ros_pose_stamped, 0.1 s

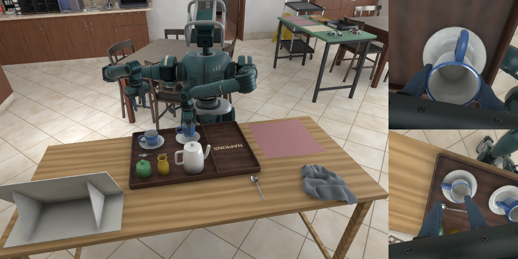R 321 -320 226, 1 0 -100, -71 70 0, 39. L 288 -81 81, -1 0 -100, -98 -21 1, 72. Base. Camera 1449 109 863, -82 -11 -56, -11 99 -4
right_pose: {position: {x: 0.3212, y: -0.3199, z: 0.2258}, orientation: {x: -0.387, y: 0.922, z: -0.001, w: 0.003}}
right_gripper: {position: 0.0388}
left_pose: {position: {x: 0.2885, y: -0.0808, z: 0.0806}, orientation: {x: 0.778, y: -0.629, z: -0.004, w: 0.002}}
left_gripper: {position: 0.0717}
base: {forward: 0.0000, left: 0.0000, turn_left: 0.000}

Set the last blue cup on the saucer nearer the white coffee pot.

right_pose: {position: {x: 0.3210, y: -0.3199, z: 0.2259}, orientation: {x: -0.387, y: 0.922, z: 0.000, w: 0.003}}
left_pose: {position: {x: 0.2872, y: -0.0856, z: 0.0766}, orientation: {x: 0.778, y: -0.628, z: -0.003, w: 0.002}}
left_gripper: {position: 0.0660}
